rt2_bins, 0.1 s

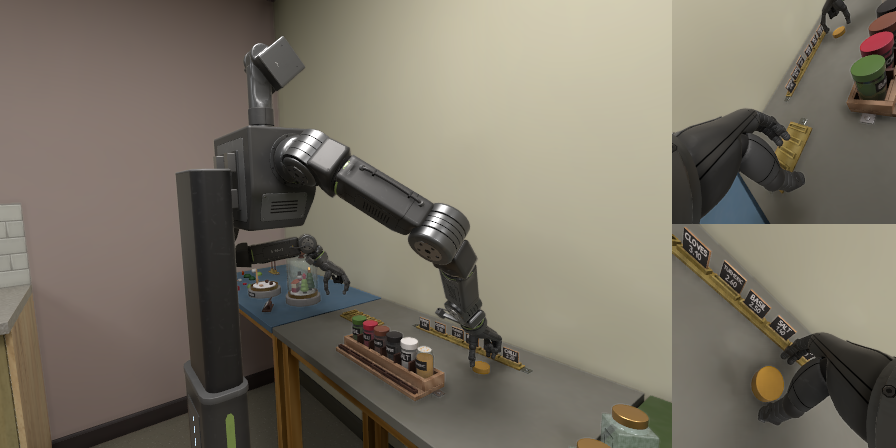R 517 -324 854, 0 0 -100, 100 -1 0, 68, tips 13 -1 104, 20 79 105, 6 80 105, -8 34 55, -18 33 50. L 373 167 957, 0 0 -100, -87 50 0, 45, tips 13 -10 105, 20 -68 105, 6 -68 106, -9 -34 55, -18 -33 50. Base. Camera -328 -899 1341, 55 83 -11, 83 -56 -3

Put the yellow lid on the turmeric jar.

0 128 128 125 128 128 128 69 128 130 128 128 126 128 128 126 128 128 128 128 128 128 128 128 128 128 128 128 128 112 128 128 128 128 128 128 128 128 128 128 128 128 128 128 128 128 128 128
